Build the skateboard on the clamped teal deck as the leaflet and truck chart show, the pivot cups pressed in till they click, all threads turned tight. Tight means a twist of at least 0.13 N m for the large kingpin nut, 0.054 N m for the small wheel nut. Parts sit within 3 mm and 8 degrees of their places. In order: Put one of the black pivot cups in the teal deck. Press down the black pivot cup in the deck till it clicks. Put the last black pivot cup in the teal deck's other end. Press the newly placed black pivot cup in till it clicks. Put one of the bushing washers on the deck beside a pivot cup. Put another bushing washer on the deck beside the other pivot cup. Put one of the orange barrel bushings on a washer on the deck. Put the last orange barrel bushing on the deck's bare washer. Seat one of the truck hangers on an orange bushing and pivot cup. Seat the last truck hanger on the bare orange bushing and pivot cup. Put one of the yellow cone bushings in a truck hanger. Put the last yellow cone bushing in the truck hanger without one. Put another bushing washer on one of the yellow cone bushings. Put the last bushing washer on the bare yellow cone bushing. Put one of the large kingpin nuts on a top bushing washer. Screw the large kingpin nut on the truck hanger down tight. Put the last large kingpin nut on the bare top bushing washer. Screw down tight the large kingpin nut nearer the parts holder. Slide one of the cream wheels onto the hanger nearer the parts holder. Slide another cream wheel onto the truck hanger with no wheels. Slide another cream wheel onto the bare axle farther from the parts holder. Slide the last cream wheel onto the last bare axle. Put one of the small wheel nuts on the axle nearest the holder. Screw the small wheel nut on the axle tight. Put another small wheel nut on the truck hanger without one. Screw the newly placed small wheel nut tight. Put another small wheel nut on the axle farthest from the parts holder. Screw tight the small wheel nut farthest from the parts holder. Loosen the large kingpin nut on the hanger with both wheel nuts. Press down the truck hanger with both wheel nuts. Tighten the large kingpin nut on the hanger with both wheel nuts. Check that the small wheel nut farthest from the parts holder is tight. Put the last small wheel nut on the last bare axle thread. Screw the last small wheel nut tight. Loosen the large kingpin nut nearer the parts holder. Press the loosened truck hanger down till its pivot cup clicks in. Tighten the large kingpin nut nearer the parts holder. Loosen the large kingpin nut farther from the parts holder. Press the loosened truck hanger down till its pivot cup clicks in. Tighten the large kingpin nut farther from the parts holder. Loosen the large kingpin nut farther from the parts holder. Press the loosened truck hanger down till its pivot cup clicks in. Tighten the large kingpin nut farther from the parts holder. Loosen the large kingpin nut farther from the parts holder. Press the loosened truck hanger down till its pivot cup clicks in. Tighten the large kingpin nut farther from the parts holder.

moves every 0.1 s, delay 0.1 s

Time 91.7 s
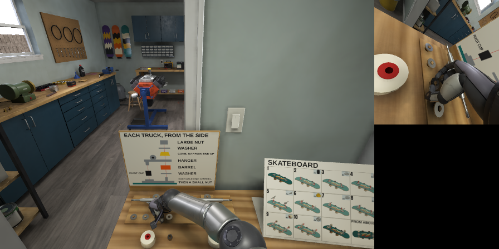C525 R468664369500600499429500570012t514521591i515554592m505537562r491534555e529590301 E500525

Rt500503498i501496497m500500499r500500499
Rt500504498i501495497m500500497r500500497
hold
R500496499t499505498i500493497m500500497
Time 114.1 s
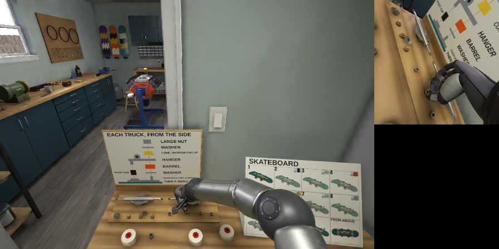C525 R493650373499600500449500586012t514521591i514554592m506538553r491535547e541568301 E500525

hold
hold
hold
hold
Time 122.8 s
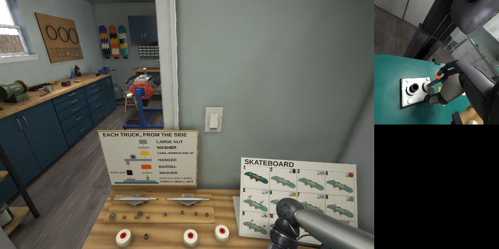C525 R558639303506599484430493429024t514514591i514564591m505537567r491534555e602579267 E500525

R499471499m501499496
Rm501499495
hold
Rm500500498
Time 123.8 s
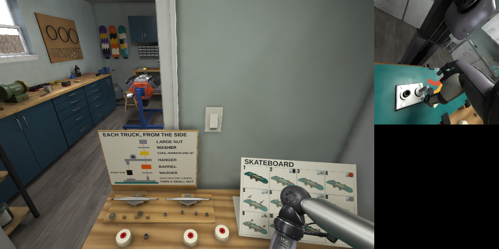C525 R558630303506599484430493429027t514513594i513568597m505536568r491534555e603576265 E500525

Ri505511502m501545524
Rt498491500i504503501m501534508
Rt498496500i503503500m501517501
Rt498498500
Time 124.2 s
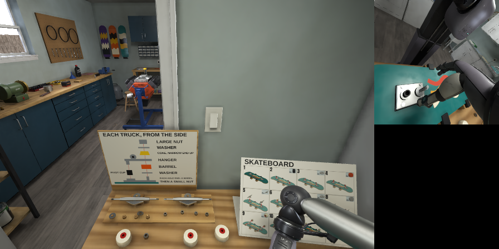C525 R558630303506599484430493429080t515492604i518587605m505582605r491534555e603576265 E500525

hold
Rt500501501i500499501m500499500
R514500499501509499500t500510501i500490501m500490500
R534501498502521499500t500512501i500489501m500489500
R552506496503532498500t500512501i500487501m500489500
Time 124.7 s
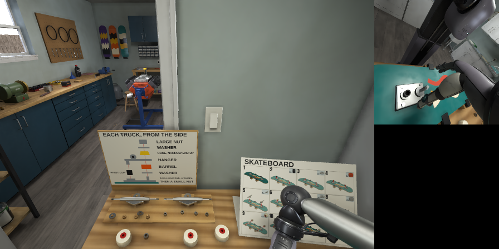C525 R559630303506599484429493430081t513491604i520586605m505587606r491534555e604576264 E500525

R561511495504538498500i500489500m500489500
R564516495504540497500i500489500m500488500
R564518496504540497500t500502498i500490500m500488500
R564519495503540497500t500506499i500496500m500495500
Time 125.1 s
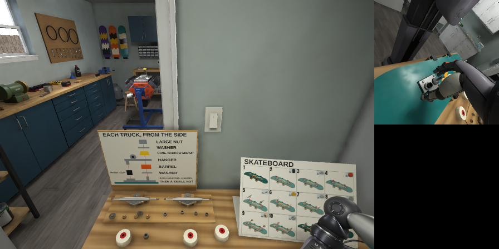C525 R577633302502599487407497463055t513504606i520571606m505572606r491534555e609580249 E500525

R564519495503539498500t500509500i500495500m500495500
R564519495503539498500t500502500i500498500m500498500
R563519496504539498500t500509499i500492499m500492498r500500499
R563519496504540497500t500503500i500499500m500499500r500500501
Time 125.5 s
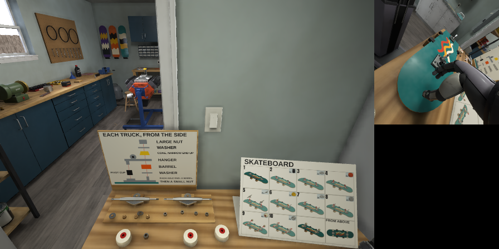C525 R599640301499599490400499508041t513511605i520564606m505564606r491534555e611585236 E500525

R564520496504540497500t500504500
R564520495503540497500t500502500
R564520495503539497500i500501500m500501500
R563520496503539497500
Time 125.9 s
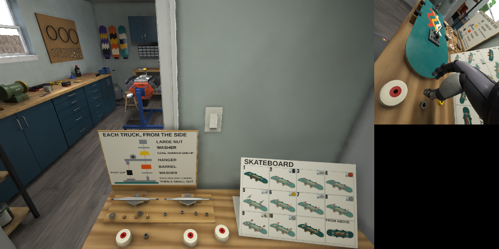C525 R620646301497600495415500552036t513514605i520563606m505563605r491534556e611587229 E500525

R561520496504538497500
R547515497503530497500
R528508498
hold
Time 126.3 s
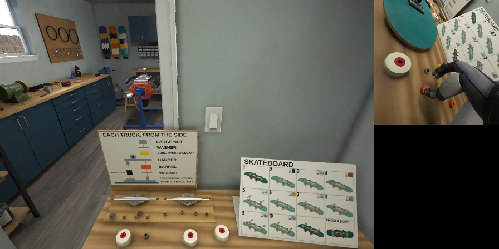C525 R641653299499600499444500583035t513516604i520563606m505563605r491534556e611588228 E500525

hold
hold
R498499501500500500500
hold
R498502501
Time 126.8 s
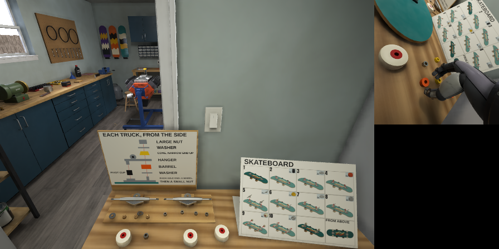C525 R644654299500600500449500586035t513516604i520563606m505563605r491534556e611588229 E500525

R497509504
R495515506
R495519507
R496519505
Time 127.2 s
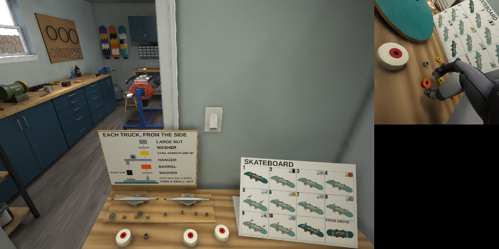C525 R643657301500600500449500586035t513516604i520563606m505563605r491534556e611588230 E500525

R497518503
R498515502
hold
R499504500
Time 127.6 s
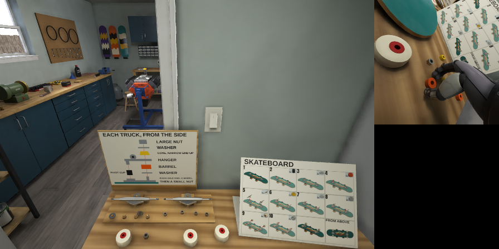C525 R642663302500600500449500586035t513516604i520563606m505563605r491534556e611587235 E500525

hold
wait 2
Rt500501500i500498500m500498500
Rt500505500i500494500m500495500
R498499500
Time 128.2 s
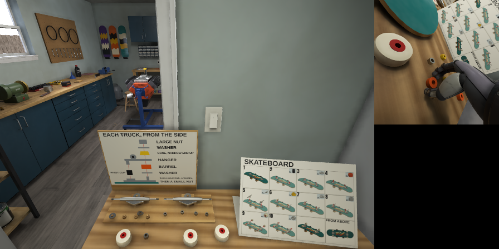C525 R642664302500600500449500586034t513516604i520563606m505562605r491534556e611587236 E500525

Ri500494500m500495500
Rt500504500i500494500m500495500
Rt500504500i500494500m500495500
Ri500494500m500495500
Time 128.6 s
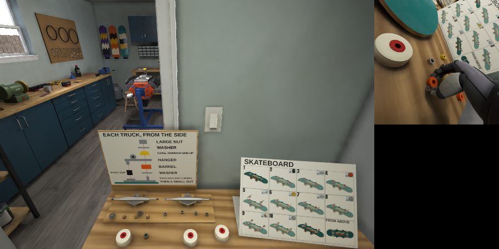C525 R642664302500600500449500586022t513521604i520556606m505556605r491534556e611587236 E500525

Rt500499500m500495500
Rt500503499i500497499m500499499r500500499
R499500499t500509498i499496498m500498498r500500498
Rt501515496i499495498m500497498
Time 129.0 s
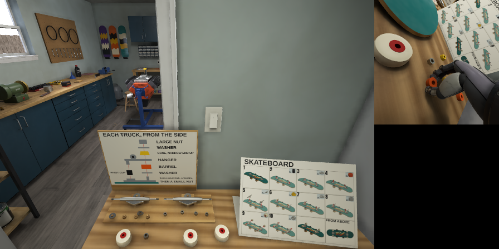C525 R642664302500600500449500586020t513520605i520552606m505553605r491534556e611587236 E500525

R498496500t501513497r500500498
R498490500m500495499r500500498
R499483500t501507499i499496499m500496499r500500498
R499478500r500500498
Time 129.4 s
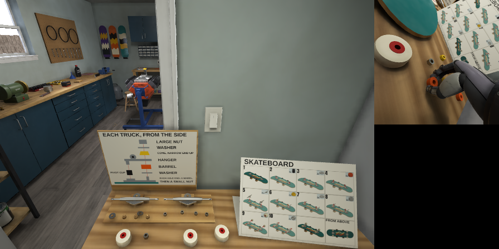C525 R642663301500600500449500586018t513523604i520553605m506554605r491534553e611587235 E500525

R499480500r500500498
Rr500500498
hold
Rr500501498
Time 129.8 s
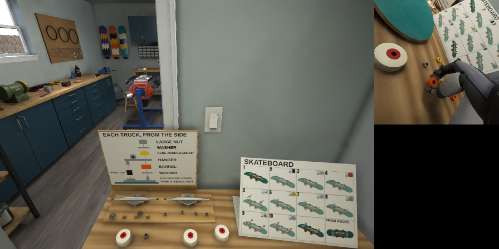C525 R642657302500600500449500586019t513522605i520553605m506554605r491534551e611588231 E500525

hold
hold
R478490501500497500500t502508498r500501498
R459481501500493500500e497501472
R443472502501491500500
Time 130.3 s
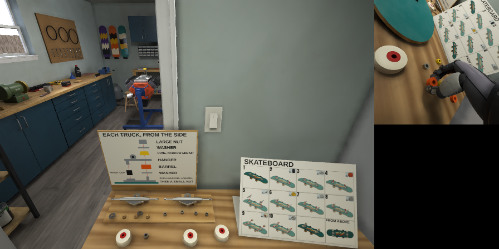C525 R639656302499600500448500585018t513522605i520553606m506554605r491536548e611588230 E500525

R439469501501489499500t501509498i500495499
R437471502500489499500t501510497m499495498
R436473502500489500500t501511497i499494498
R436475503500489500500m499494498
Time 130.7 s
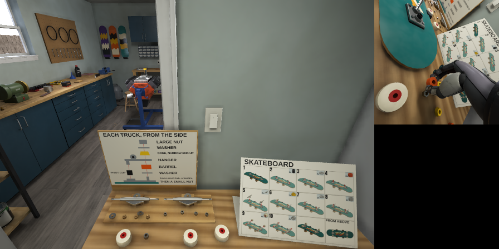C525 R619647302501600501438500578018t513523604i520553606m505554605r491536547e609588219 E500525

R435476502500488500500
R435477502500488500500
R434478502500488501500
R435478503500488501500
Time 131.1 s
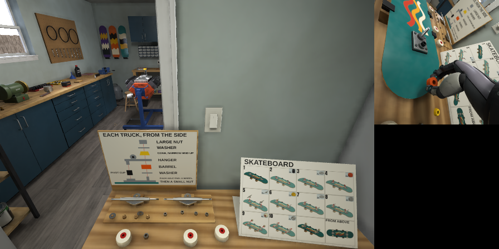C525 R598639303501600501428500569018t513523604i520553605m505553605r491536547e609588216 E500525

R435478503500488501500
R435478502500488500500
R436479502500489500500
R440484502500490500500t500509498i500495499m500496498r500500499
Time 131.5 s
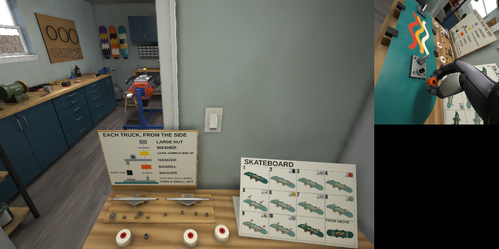C525 R577632303501600501419500559018t513523604i520553605m505553605r491536547e609587218 E500525

R448490502500491500500t500507498i500496499m500497498
R460502501500493500500
R472511501500495501500
R484512500r500500501
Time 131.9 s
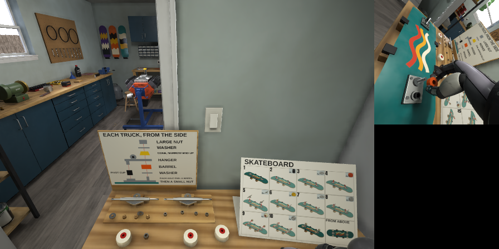C525 R561629304501600501414500551018t513523604i520553606m505554605r491536546e611585226 E500525

hold
hold
hold
hold
R499502501
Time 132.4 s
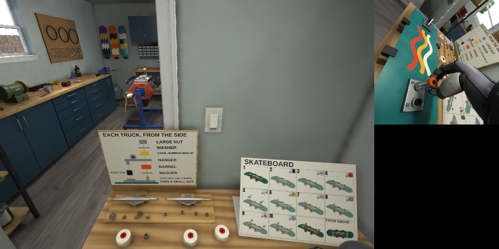C525 R558632304500600501413500549018t513523604i520553606m505554605r491536547e611585228 E500525

R499504502499500500500
R499505502498500500500
R499504501
hold
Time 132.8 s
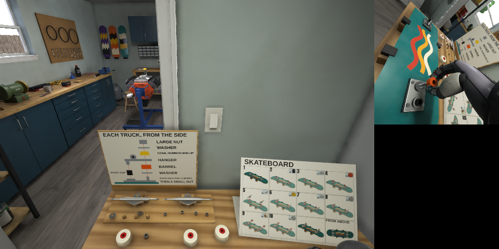C525 R558633304500600500413500550018t513523604i520553606m505554605r491536547e611585228 E500525

R499501500
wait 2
R499500500500500501500
R499501500
R499503500
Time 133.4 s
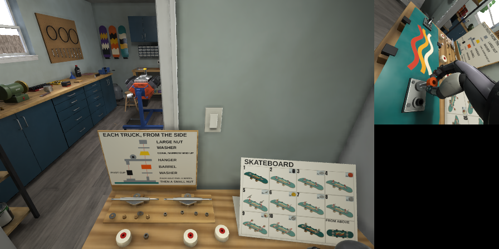C525 R558634304500600499413500549018t513523604i520553606m505554605r491536547e611585229 E500525

R499504500
hold
R499501500
hold
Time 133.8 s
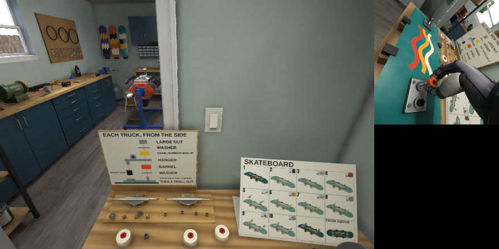C525 R558635304499600499413499550018t513523604i520553605m505554605r491536547e611585229 E500525

hold
R499509500
R499519500
R499527500
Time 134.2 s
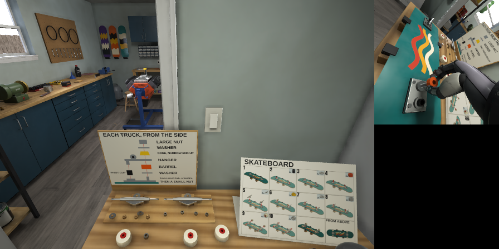C525 R558636304499600499413499550018t513523604i520553605m505554605r491536547e611585229 E500525

R499528500
R499519500
R499510500
hold
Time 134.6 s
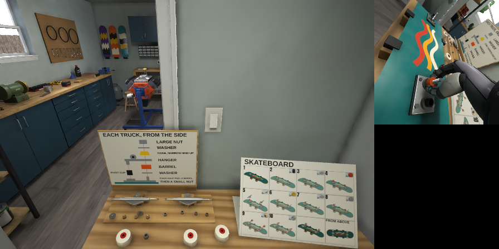C525 R558644304499600499413499550018t513523604i520552605m505554605r491536547e611585230 E500525

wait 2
Rt500504499i499498499m500499500
Rt501500500i500499500m500499500
Rt500498500i500502500m500502500
Rt500497500i500503500m500503500
Rt500496500i500504500m500504500
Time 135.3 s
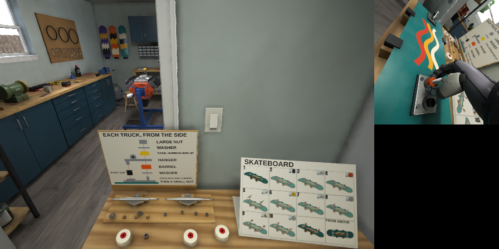C525 R558645304499600499413499549020t513521604i520553606m505554605r491536547e611585230 E500525

Rt500494500i500509500m500507500r500499502
Rt500496500r500499504
Rm500505500r500499504
Rr500499505
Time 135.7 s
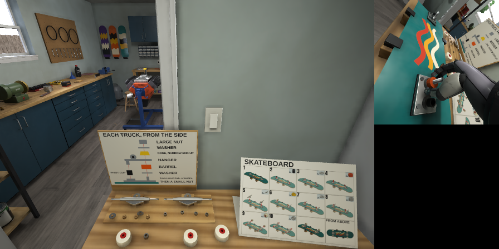C525 R558645304499600499413499550032t513516604i520561606m505561605r491535549e611585230 E500525

Rr500499504
R499490500
R499472500r500500502
R499460500
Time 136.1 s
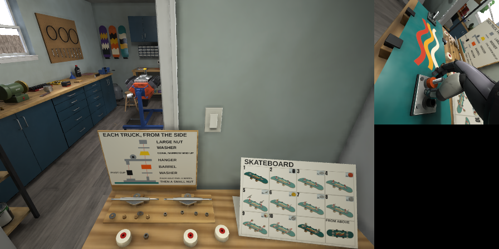C525 R558645304499600499413499549035t513515604i520563605m505563605r491534554e611585230 E500525

R499458500
R505468501499502500500
R515480503499507500500
R529493506499515500500
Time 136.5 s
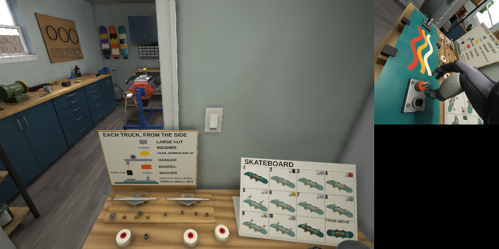C525 R558632304499600499413499550035t513515604i520563605m505563605r491534555e611585228 E500525

R544501509500523500500
R556507511500529500500
R563511512500532500500
R565515512500534499500
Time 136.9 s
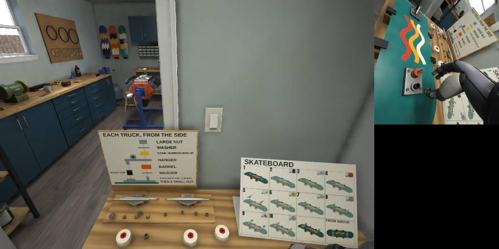C525 R571631307498600499426499568035t513515604i520563605m505563605r491534555e610586223 E500525

R565516512500534499500
R565517512500534499500
R566517512500534499500
R566517513500533499500
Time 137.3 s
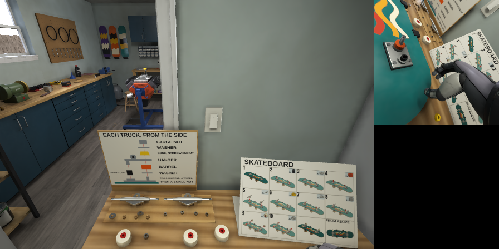C525 R593636311498600499458500591035t513515604i520563605m505563605r491534555e609587218 E500525

R566517513500533499500
R565516513500533499500
R565516513500534499500
R565516513500534498500
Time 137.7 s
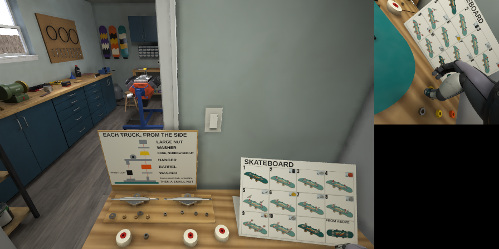C525 R615642315498600499495500600035t513515604i520563605m505563605r491534555e610586220 E500525

R565516513500534498500
R565517513500534498500
R565517514500534499500
R565516514500533499500
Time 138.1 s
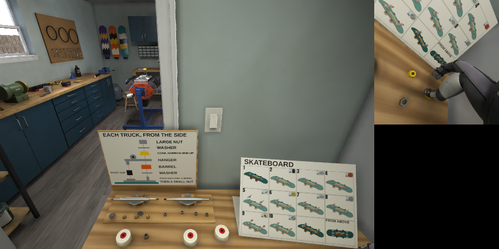C525 R637648320499600499533501594035t513515604i520563605m505563605r491534555e611585228 E500525

R564515514500533499500
R552512511500527498500
R532507507501517498500
hold
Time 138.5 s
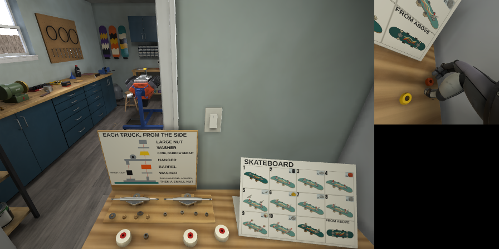C525 R658653324499600500565501576035t513515604i520563605m505563605r491534555e610584243 E500525

hold
R499499500
hold
R499501501
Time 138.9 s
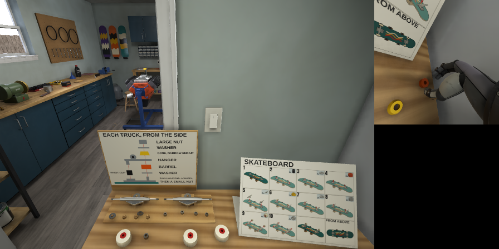C525 R662654325500600501570500571035t513515604i520563605m505563605r491534555e610584247 E500525

R501511503
R502521505
R502527505
R501525503
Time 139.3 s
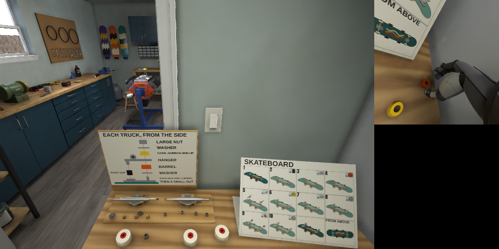C525 R662657326500600500570500572035t513515604i520563605m505563605r491534555e609585250 E500525

R500517501
hold
hold
hold
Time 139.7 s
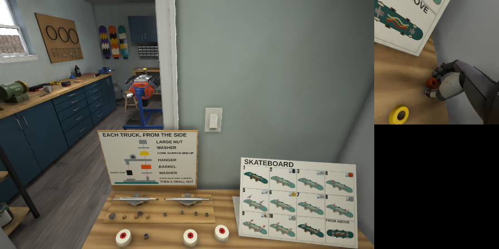C525 R663664326500600500570500572035t513515604i520563605m505563605r491534555e608587254 E500525

hold
Rt500505500i500495500m500496500
R499499499
Ri499494500m500496500
Rt500504500i499494500m500496500
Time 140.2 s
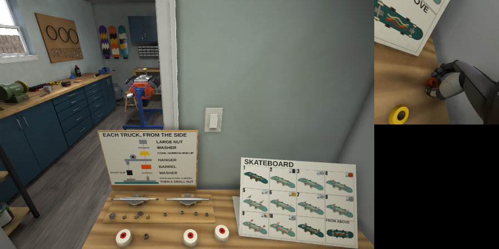C525 R663664326500600500570500572028t513519604i520559606m505560605r491534555e608587254 E500525

Ri500494500m500496500
Rt500503500i500494499m500496500
Rt500503500i500494499m500496500
Rt500504500i500494500m500496500
